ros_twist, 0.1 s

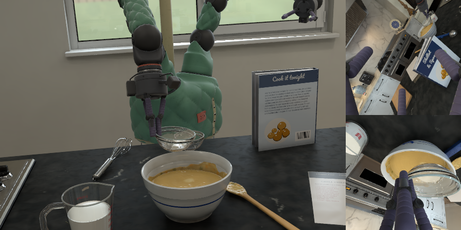R 516 -716 191, 28 -28 -92, -30 88 -36, 6. L 550 58 428, 15 -99 -7, -90 -11 -42, 102. Camera 1207 -1464 550, -61 73 -30, 78 63 -6

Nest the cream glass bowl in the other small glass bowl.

right_twist: {linear: {x: -0.095, y: 0.224, z: -0.031}, angular: {x: 0.08, y: -0.06, z: 0.67}}
right_gripper: {position: 0.000}
left_twist: {linear: {x: 0.000, y: 0.000, z: 0.000}, angular: {x: 0.00, y: 0.00, z: 0.00}}
left_gripper: {position: 0.102}
